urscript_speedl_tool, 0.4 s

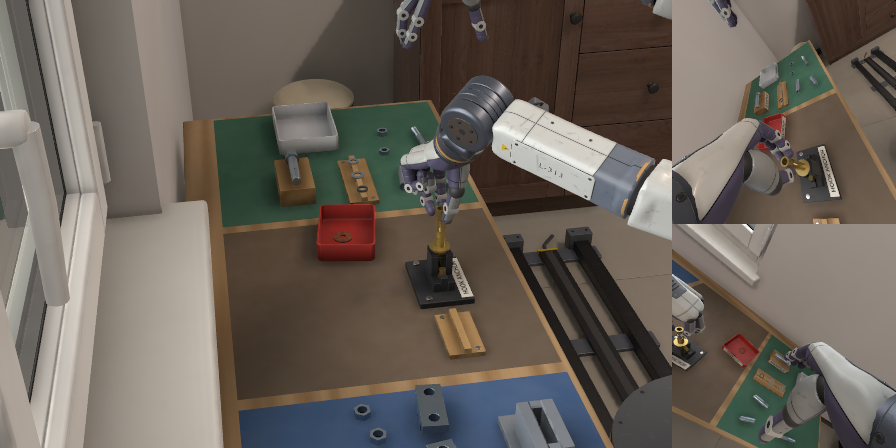R 149 574 1442, 0 100 0, -99 0 -14, 96, tips 15 -12 123, 21 106 124, 4 106 125, -13 107 122, -28 104 102. L 128 734 1200, 0 100 -1, 42 -1 -91, 13, tips 15 -33 124, 24 -60 125, 6 -61 125, -10 -42 56, -22 -42 51. Camera 867, -2 53 85, 100 3 0

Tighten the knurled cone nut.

speedl(in_tool([0.000, 0.000, 0.000, 0.00, 0.00, 0.00]), a=5) # right
rq_move(0) # right
set_thumb([0.000, 0.000, 0.000]) # right
set_index([0.000, 0.000, 0.000]) # right
set_middle([0.000, 0.000, 0.000]) # right
set_ring([0.000, 0.000, 0.000]) # right
set_little([0.000, 0.000, 0.000]) # right
speedl(in_tool([0.002, -0.002, -0.001, -0.01, 0.01, -1.70]), a=5) # left
rq_move(221) # left
set_thumb([-0.001, -0.001, 0.000]) # left
set_index([0.000, 0.000, 0.000]) # left
set_middle([0.000, 0.000, 0.000]) # left
set_ring([0.000, 0.000, 0.000]) # left
set_little([0.000, 0.000, 0.000]) # left
